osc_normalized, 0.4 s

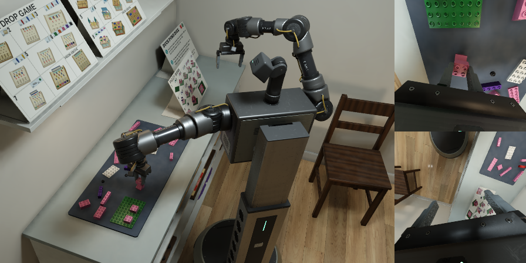R 453 61 1299, 0 0 -100, 0 100 0, 110. L 134 568 863, 0 0 -100, 71 71 0, 31. Base. Camera -1102 649 2266, 73 -21 -66, -22 -97 6

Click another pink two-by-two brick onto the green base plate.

[0.000, 0.000, 0.000, 0.000, 0.000, 0.000, -1.00, -0.482, 0.327, 0.001, 0.002, -0.004, 0.175, 1.00, 0.000, 0.000, 0.000]
